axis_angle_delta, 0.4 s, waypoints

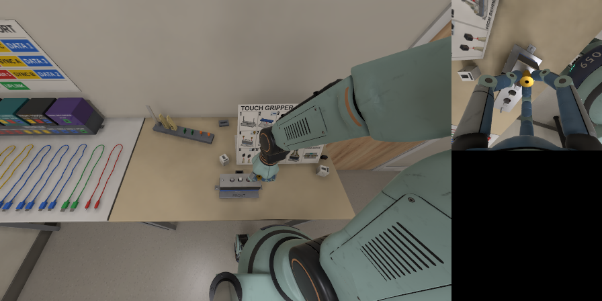R 272 76 136, 0 0 -100, -100 -2 0, 19, tips 0 -18 146, 15 9 147, -15 8 147. Base. Head 0 58. Camera 37 210 705, 53 0 -85, 0 -100 0

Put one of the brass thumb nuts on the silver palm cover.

position: 0.0 0.0 -0.5; gripper: 0.4; thumb: 0.0 0.9 -0.4; index: -1.2 -0.6 -0.6; middle: 1.3 -0.7 -0.7
